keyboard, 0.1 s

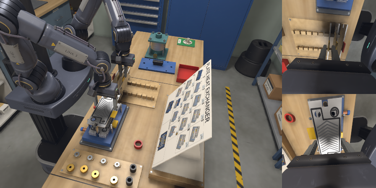R -133 633 613, 0 100 -1, -97 0 24, 79. L -69 627 838, 0 100 0, -97 0 24, 16. Base. Camera 756, 3 67 74, 100 -4 0

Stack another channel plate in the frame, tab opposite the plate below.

R> f5 w1 x10 L> f8
